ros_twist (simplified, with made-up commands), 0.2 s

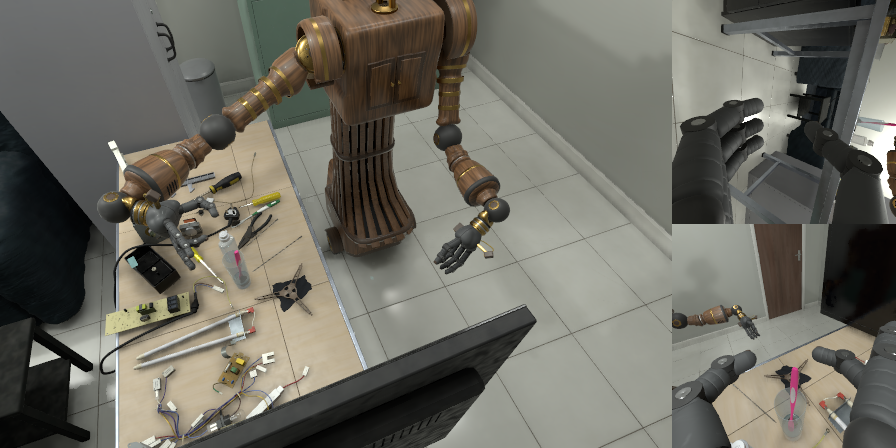R 509 -633 999, 48 87 -14, 88 -48 0, 55, tips 0 -37 134, 23 98 133, 0 36 136, -23 102 129. L 610 -16 652, 22 -84 -49, 5 -49 87, 43, tips 0 31 145, 23 -30 146, 0 -30 146, -23 -29 146. Camera 1172 -513 1731, -60 17 -78, 33 94 -4

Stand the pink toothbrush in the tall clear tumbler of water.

right_twist: {linear: {x: -0.002, y: -0.001, z: 0.008}, angular: {x: 0.00, y: 0.00, z: 0.00}}
right_gripper: {position: 0.055}
right_thumb: {thumb_x: 0.000, thumb_y: 0.000, thumb_z: 0.000}
right_index: {index_x: 0.000, index_y: 0.000, index_z: 0.000}
right_middle: {middle_x: 0.000, middle_y: 0.000, middle_z: 0.000}
right_ring: {ring_x: 0.000, ring_y: 0.000, ring_z: 0.000}
left_twist: {linear: {x: 0.000, y: 0.000, z: 0.000}, angular: {x: 0.00, y: 0.00, z: 0.00}}
left_gripper: {position: 0.044}
left_thumb: {thumb_x: 0.000, thumb_y: 0.000, thumb_z: 0.000}
left_index: {index_x: 0.000, index_y: 0.000, index_z: 0.000}
left_middle: {middle_x: 0.000, middle_y: 0.000, middle_z: 0.000}
left_ring: {ring_x: 0.000, ring_y: 0.000, ring_z: 0.000}
